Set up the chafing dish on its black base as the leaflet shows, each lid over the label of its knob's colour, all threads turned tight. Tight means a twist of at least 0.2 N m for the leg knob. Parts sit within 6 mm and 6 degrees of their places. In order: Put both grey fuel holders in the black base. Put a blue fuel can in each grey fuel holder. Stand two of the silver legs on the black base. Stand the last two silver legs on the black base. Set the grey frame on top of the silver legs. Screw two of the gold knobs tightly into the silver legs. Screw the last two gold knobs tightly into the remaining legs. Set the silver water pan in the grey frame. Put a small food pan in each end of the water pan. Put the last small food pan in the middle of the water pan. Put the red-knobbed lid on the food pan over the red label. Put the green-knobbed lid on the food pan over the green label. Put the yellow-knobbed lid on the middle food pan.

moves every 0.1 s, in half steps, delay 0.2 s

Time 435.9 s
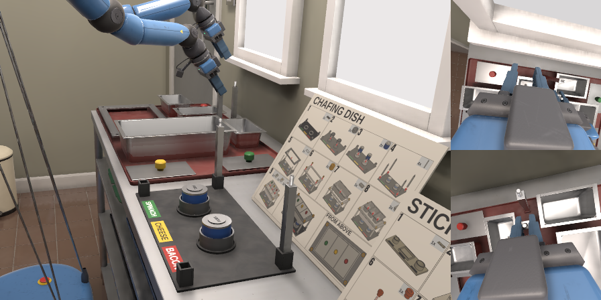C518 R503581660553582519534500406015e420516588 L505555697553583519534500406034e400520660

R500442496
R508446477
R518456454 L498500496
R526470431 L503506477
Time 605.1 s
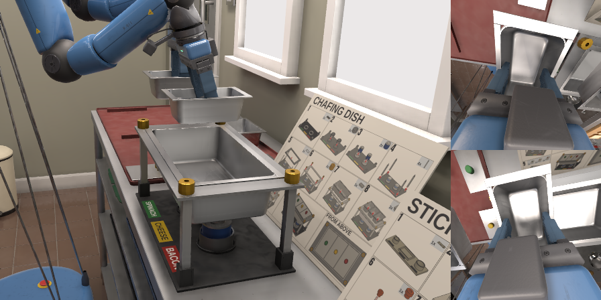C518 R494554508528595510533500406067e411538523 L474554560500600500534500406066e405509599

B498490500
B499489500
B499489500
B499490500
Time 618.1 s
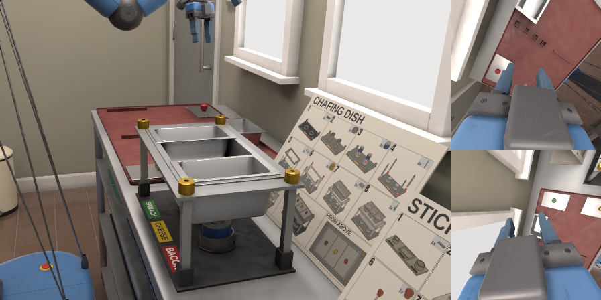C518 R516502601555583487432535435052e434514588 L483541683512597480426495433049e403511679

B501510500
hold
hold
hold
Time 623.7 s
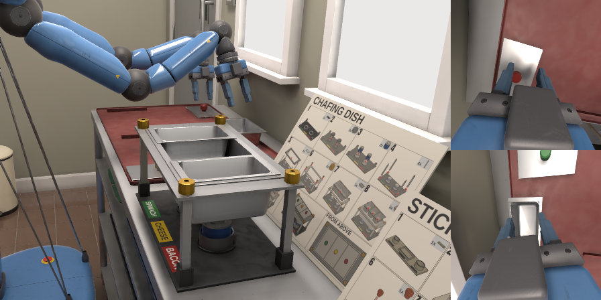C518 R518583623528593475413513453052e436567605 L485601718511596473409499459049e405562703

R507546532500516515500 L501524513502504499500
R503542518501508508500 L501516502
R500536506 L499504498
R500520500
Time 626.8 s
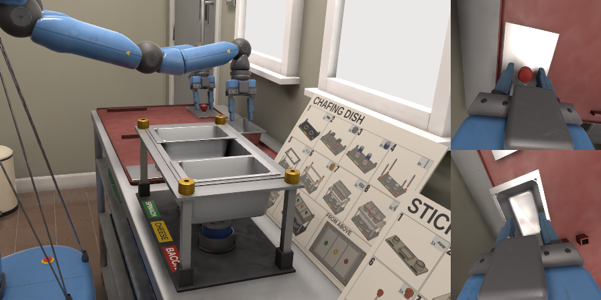C518 R519598631508596472404500473052e444549611 L485613724511596473406500465049e406557707

R500534500
R500538500500498500519 L500500500498500501469
R500526500
R500508500
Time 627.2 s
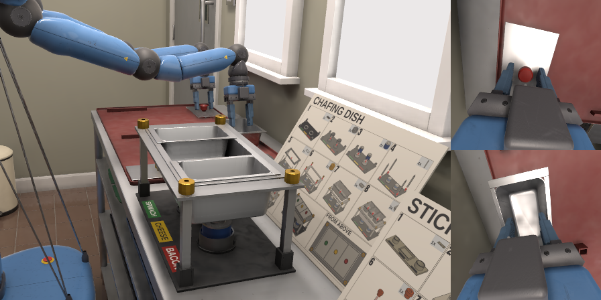C518 R520605632510596472406500466052e443552611 L485613724510595472406500465049e406557708

R500496500
hold
hold
hold
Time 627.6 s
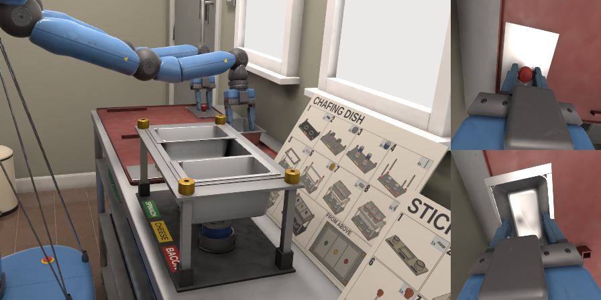C518 R520606632510596472406500466067e442552611 L485613724510595472406500465030e407556708

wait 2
R500480496 L499482498
R499458492499498498500 L499458498
R496444476499494492500 L498454486502496499500
R495444457500488485500 L498466468500490500500
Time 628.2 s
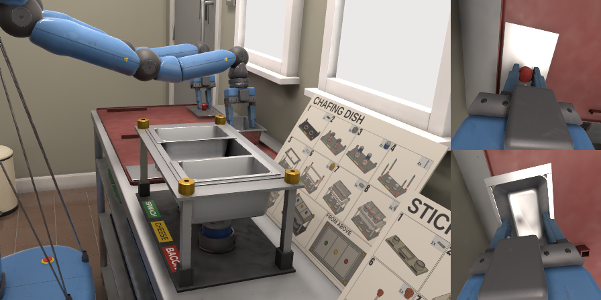C518 R520603631510596472406500466067e443552611 L486611724510595472406500465029e406557708

R494442444499484483500 L497478451500486500500
R495434435499482481500 L501486428500478500500
R494426429499480477500 L500496407500472500500
R493422425499478477500 L500498396500468500500
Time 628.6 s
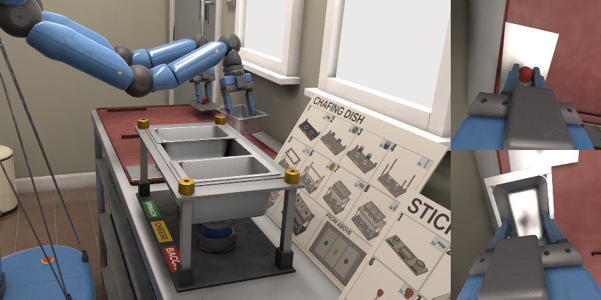C518 R519589619526593474412512455067e437567604 L486604714514596474411500454029e404565701

R495420424497478477500 L499496399498468501500
R495418424496480476500 L497496419498474501500
R494422429499480477500 L499498444500482500500
R494438444499484481500 L499500472
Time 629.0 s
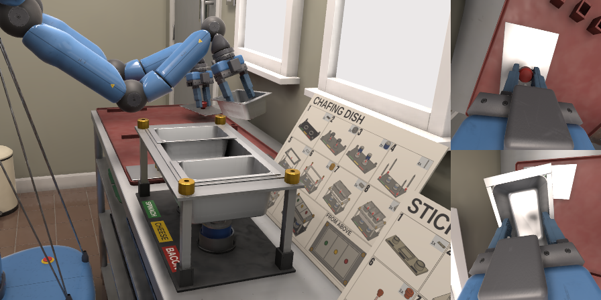C518 R518574605544587479422525442067e435574598 L486604694519596477423500437029e401573692

R495456463498488486500 L500500494
R499476481
hold
hold
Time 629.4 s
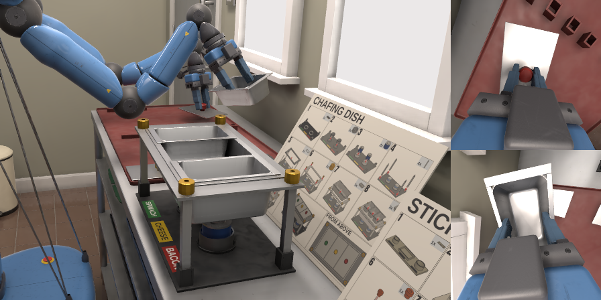C518 R517562594557581484433534434067e434577590 L486604689520596478426500432029e400576687

hold
hold
hold
R498490501e498492501 L499490498e498492501
R498478501e498480501 L500478500e498480501
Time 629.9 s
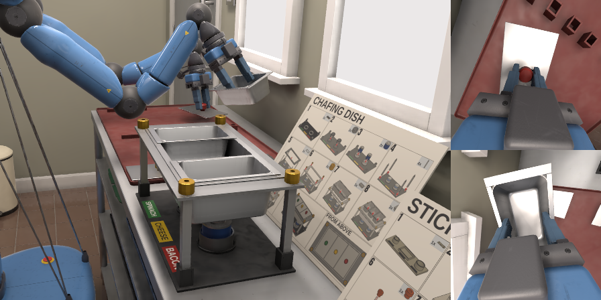C518 R517562594557581484433534434067e435577590 L486604689520596478426500432029e400576687

R497466499e498468501 L498466501e500466500
R497456499e500460500 L497456499e500460500
R497444499e505452502 L497444499e503456501
R498450501e504456500 L498450501e503458501
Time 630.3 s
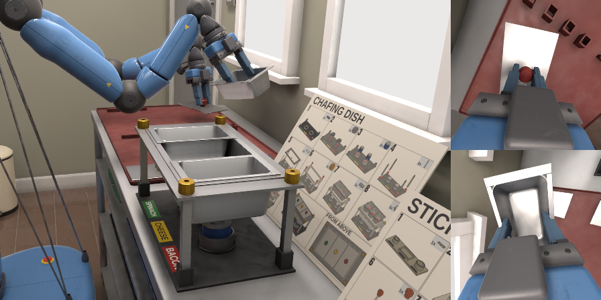C518 R517557594557581484433534434067e434573590 L486598689520596478426500432029e400571687

R500458500e500460500 L500458500e501460502
R500460500e498462501 L500462500e498460501
R498458501e500460500 L500460500e498460501
R497458499e498462501 L497460499e498460501
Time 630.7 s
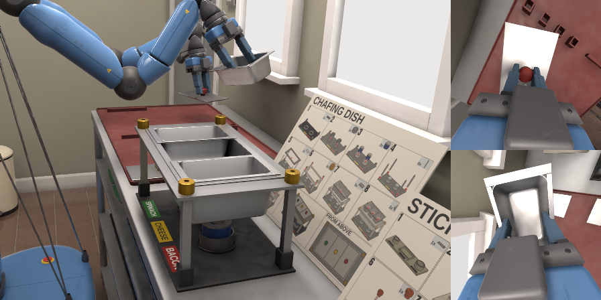C518 R517545594557581484433534434067e435560590 L486587689520596478426500432029e401560687

R497456499e500460500 L497456499e500460500
R498458501e500462500 L498458501e500460500
R498460501e498462501 L500460500e500460500
R500462500e497462499 L500460500e498460501
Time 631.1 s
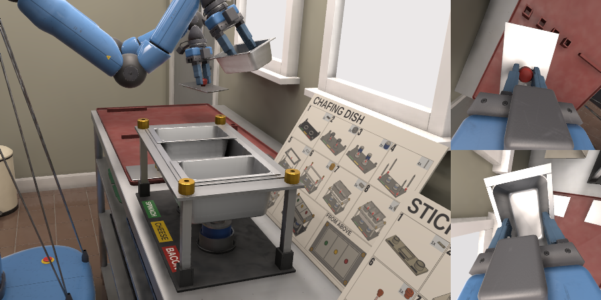C518 R517537594557581484433534434067e435554590 L486579689520596478426500432029e401553687

R500460500e497460499 L498460501e498460501
R497464499e496464500 L498466501e496462502
R497476499e495474498 L497476499e497472499
hold
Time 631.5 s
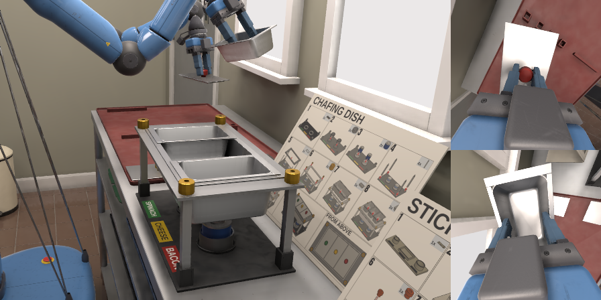C518 R517529594557581484433534434067e435545590 L486571689520596478426500432029e401544687

hold
hold
hold
L500496500
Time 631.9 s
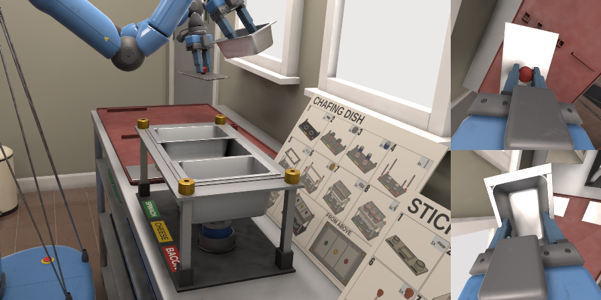C518 R517527594557581484433534434067e434542590 L485569689520596478426500432029e400541687

hold
R495496493500498500500 L498496494500498500500
R492504471498492501500 L499494470500490500500
R490514444496484502500 L500492442500482500500
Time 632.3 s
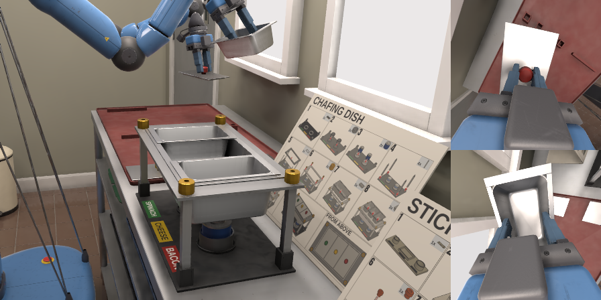C518 R517527594557581484433534434067e434542590 L486569689520596478426500432029e400540687

R487520417494476502500 L500488416500474500500
R482522399493470503500 L500486400500468500500
R480524394491470504500 L500484394500466500500
R480526394489470505500 L498484395499468498500
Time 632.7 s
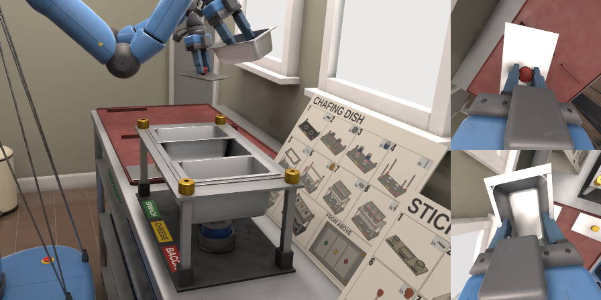C518 R514532577557581491445529422067e431547578 L486567672524596483441500419029e399543678

R480526398490470506500 L499486399497468499500
R480524400490470506500 L500488400498466501500
R480526398488470507500 L499486399500466500500
R479526396488472507500 L498486397500468500500
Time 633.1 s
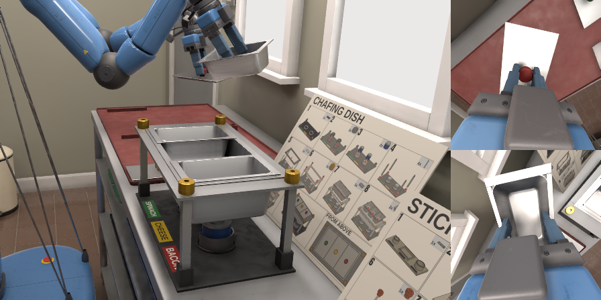C518 R510537557555583497462522410067e428550567 L486565652527595488460500408029e398544668

R479526396490472508500 L498484397500466500500
R479526396489472509500 L498484397499466498500
R479526396489470509500 L498484397499466498500
R479526396489470509500 L497486398500468500500
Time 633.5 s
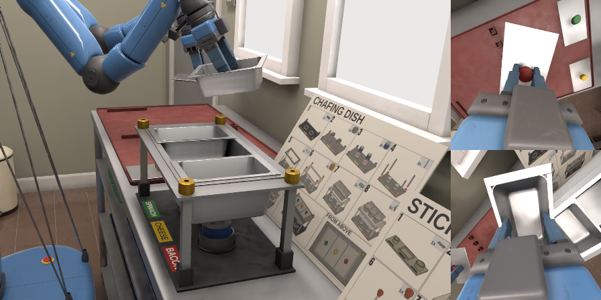C518 R506544534550586502482513402067e425551553 L486562629529595496485500401029e399540655

R479526396489470511500 L497486398498468501500
R479526396490472513500 L499486399497466499500
R477526397493472514500 L499484399499466498500
R477526397495470515500 L497486404500470500500
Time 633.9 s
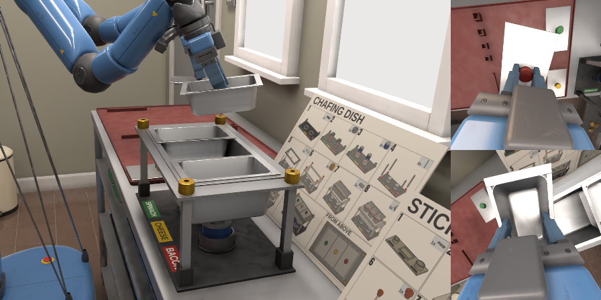C518 R501551508541591506507504400067e423546538 L486559603530595504514500401029e401528637

R477524397495470513500 L497488425500476500500
R479524407493472509500 L498492453499484498500
R485526437493482505500 L498494479
R491528467494490502500 L498496496498498501500
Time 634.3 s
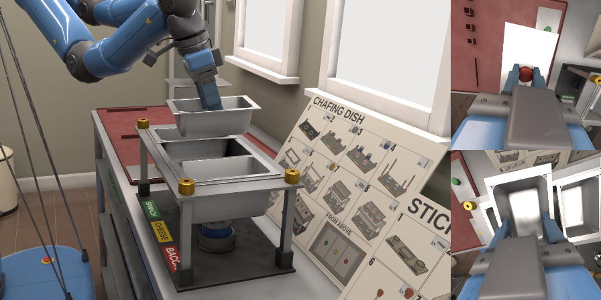C518 R497557487531595511527502404067e424539528 L486557587529595510531500405029e403514627

R497534488
R499540498 L500498504
R499542503
R500538500
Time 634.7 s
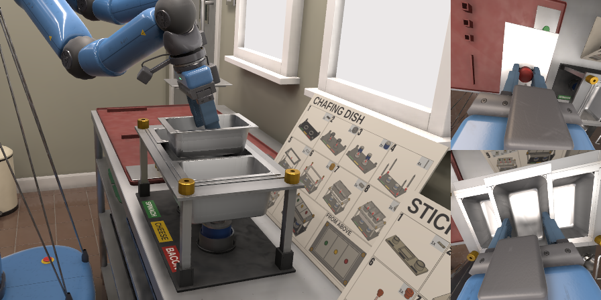C518 R495564480528595511534500406067e423536524 L485557586528595510533499406029e403511625

R500526500
R498512501
hold
R499498503
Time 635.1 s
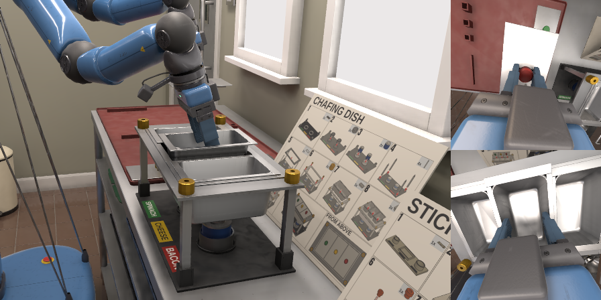C518 R496572480528595510534500406067e421539525 L485557586528595510533500406029e403511625

hold
hold
hold
R500508500
R500518500499500503500
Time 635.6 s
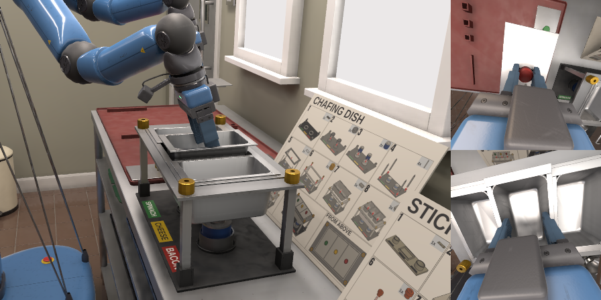C518 R496572481528595510534500406067e421539525 L485557586528595510533500406029e403511625

R499522503
R498518501
R498510501
hold
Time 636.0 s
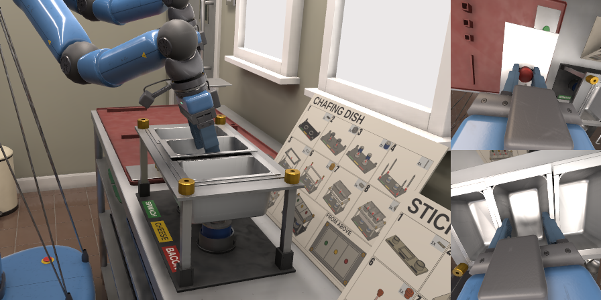C518 R496576481527596510534500406067e421540526 L485557586528595510533500406029e403511625

hold
R498500501500500500490
R498500501500500500490
R500500500500500500490
hold
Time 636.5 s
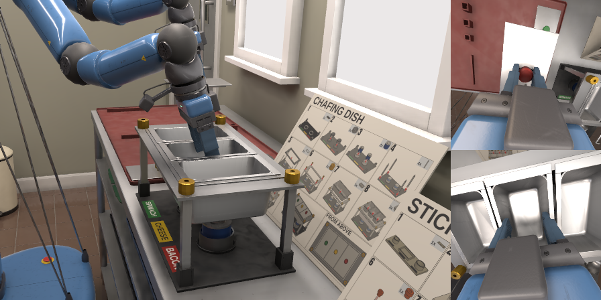C518 R496577481527596510534500406067e421540526 L485557586528595510533500406029e403511625

R500500500500500500490
hold
R500494500 L499498503
R500474500 L497498525
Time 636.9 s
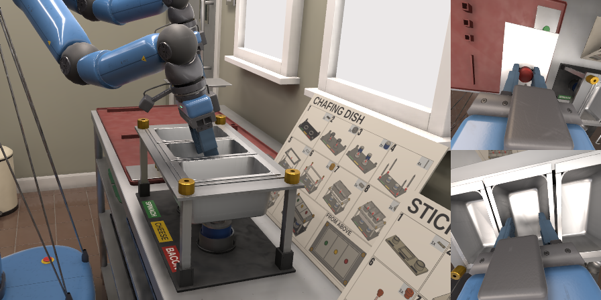C518 R496577481527596510534500406053e421540526 L485557586528595510533500406029e403511625

R501448497 L494498554
R510424492 L492500581
R517406484 L492500592
R522400480 L493500578
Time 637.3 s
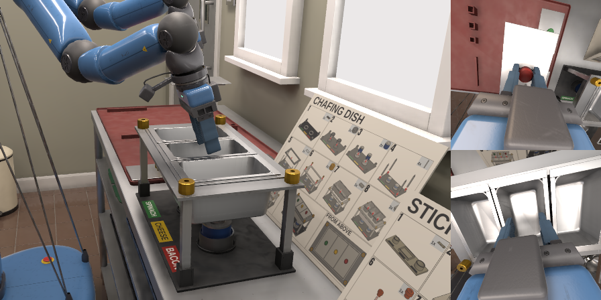C518 R496570480527596510534500406053e422538525 L485557594529595509533499406029e402518628

R523400477 L497500555
R524402475 L498498527
R523402473 L499498507502500499500
R524400475
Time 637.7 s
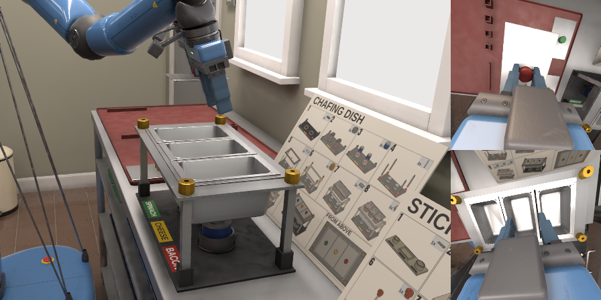C518 R502545475527596510534500406053e430520518 L484557609528595509533499406029e401529638

R523402477
R517422484
R511446489
R506472493
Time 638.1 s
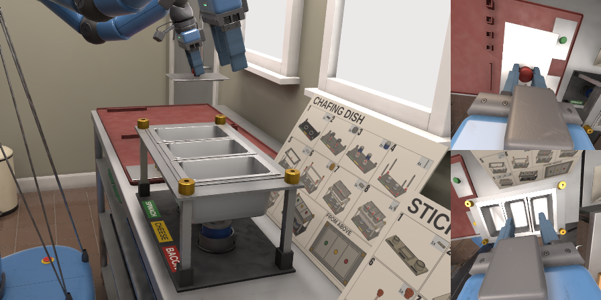C518 R507527470527596510534500406053e434503514 L484557609529595510533500406029e401530638

hold
hold
R500500500
hold
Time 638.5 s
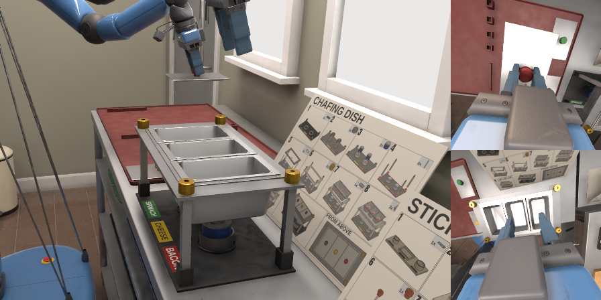C518 R508522469527596510534500406053e436494513 L484557609529595510533500406029e401530638

B500499500
B499496500
B498492500
B497488500
B497485500
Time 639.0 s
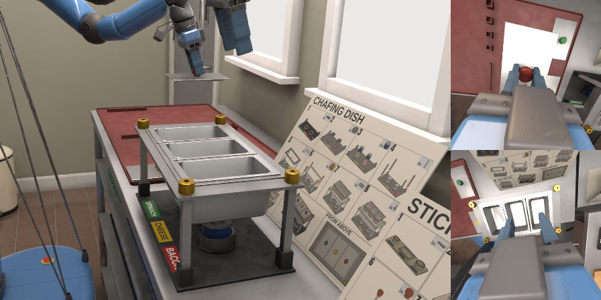C518 R508522469527596510534500406053e436494511 L484557609529595510533500406029e401529636

B496483500
B496480500
B495477501
B494475501
